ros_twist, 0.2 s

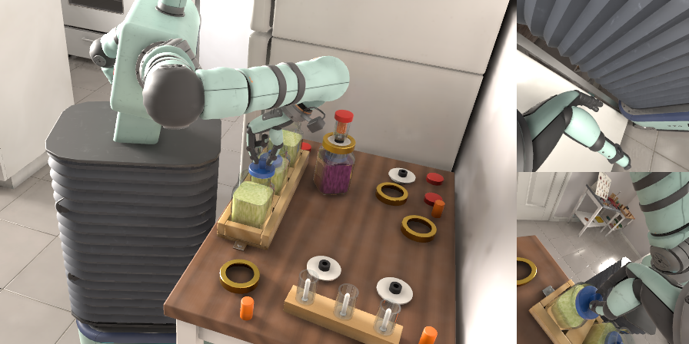R 273 -369 995, 1 0 -100, -98 22 -1, 5, tips 13 25 104, 14 48 105, 6 38 53. L 53 285 513, 0 0 -100, -65 76 0, 81, tips 13 10 103, 18 -89 104, 3 -89 105. Base. Camera 183 -1212 1521, 9 83 -55, 100 -5 8

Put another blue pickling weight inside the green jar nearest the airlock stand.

right_twist: {linear: {x: -0.036, y: 0.012, z: -0.010}, angular: {x: -0.04, y: -0.01, z: -0.24}}
right_gripper: {position: 0.000}
right_thumb: {thumb_x: 0.000, thumb_y: 0.000, thumb_z: 0.000}
right_index: {index_x: 0.000, index_y: 0.000, index_z: 0.000}
right_middle: {middle_x: 0.000, middle_y: 0.000, middle_z: 0.000}
left_twist: {linear: {x: 0.000, y: 0.000, z: 0.000}, angular: {x: 0.00, y: 0.00, z: 0.00}}
left_gripper: {position: 0.081}
left_thumb: {thumb_x: 0.000, thumb_y: 0.000, thumb_z: 0.000}
left_index: {index_x: 0.000, index_y: 0.000, index_z: 0.000}
left_middle: {middle_x: 0.000, middle_y: 0.000, middle_z: 0.000}
cmd_vel: {linear: {x: 0.000, y: 0.000}, angular: {z: 0.00}}
